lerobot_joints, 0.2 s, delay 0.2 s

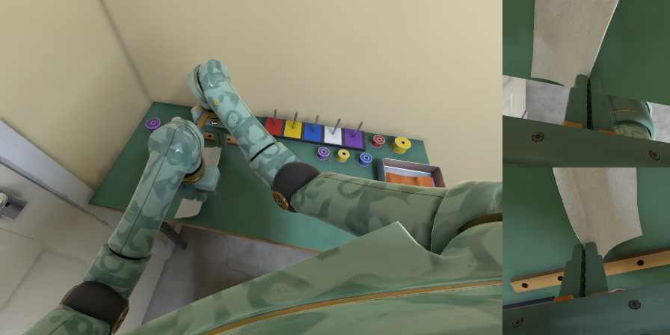R joints 44 -12 -13 66 127 137 -1, 538 -86 82, 0 0 -100, 55 84 0, 2. L joints 31 -3 -42 98 90 -163 89, 390 10 82, 0 -1 -100, -54 -84 1, 2. Torso joints 372. Base. Head -20 57. Camera 120 -24 595, 51 -19 -84, -35 -94 0
{"right_j1.pos": 44.4, "right_j2.pos": -12.3, "right_j3.pos": -12.8, "right_j4.pos": 66.5, "right_j5.pos": 126.9, "right_j6.pos": 136.7, "right_j7.pos": -1.3, "right_grip.pos": 2, "left_j1.pos": 30.6, "left_j2.pos": -3.1, "left_j3.pos": -42.2, "left_j4.pos": 98.0, "left_j5.pos": 90.1, "left_j6.pos": -163.0, "left_j7.pos": 89.2, "left_grip.pos": 2, "t1.pos": 371.8, "forward.pos": 0.0, "left.pos": 0.0, "turn_left.pos": 0.0, "pan.pos": -20.2, "tilt.pos": 57.3}

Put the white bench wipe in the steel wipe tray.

{"right_j1.pos": 46.1, "right_j2.pos": -7.3, "right_j3.pos": -18.6, "right_j4.pos": 73.0, "right_j5.pos": 124.4, "right_j6.pos": 151.2, "right_j7.pos": -7.9, "right_grip.pos": 4, "left_j1.pos": 43.6, "left_j2.pos": 4.1, "left_j3.pos": -55.4, "left_j4.pos": 101.2, "left_j5.pos": 106.8, "left_j6.pos": -158.5, "left_j7.pos": 103.6, "left_grip.pos": 5, "t1.pos": 372.7, "forward.pos": -0.1, "left.pos": -0.2, "turn_left.pos": 0.0, "pan.pos": -20.3, "tilt.pos": 57.3}
